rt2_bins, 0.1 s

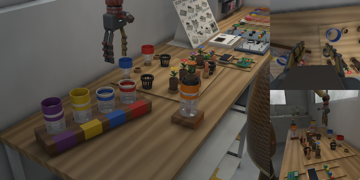R 683 317 167, 0 1 -100, 29 -96 -1, 82. Base. Camera -304 927 614, 72 -51 -47, -59 -81 -3

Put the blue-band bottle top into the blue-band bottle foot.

0 138 113 125 129 128 132 96 128 128 128
